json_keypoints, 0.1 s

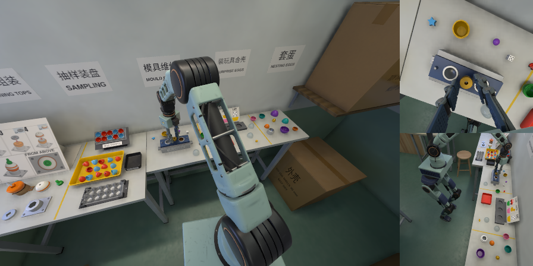R 572 195 881, -1 0 -100, 70 -72 0, 38. Base. Head -9 46. Camera 0 123 1495, 69 -10 -72, -15 -99 0
{"arm": {"points": [572.9, 195.6, 1001.2, 552.0, 216.2, 881.3, 592.3, 174.5, 881.1]}, "base": [0.0, 0.0, 0.000], "head": [-0.151, 0.804]}

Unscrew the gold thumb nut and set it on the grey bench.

{"arm": {"points": [572.8, 195.9, 1001.2, 557.8, 210.1, 881.2, 586.5, 180.9, 881.1]}, "base": [-0.2, 0.1, 0.000]}
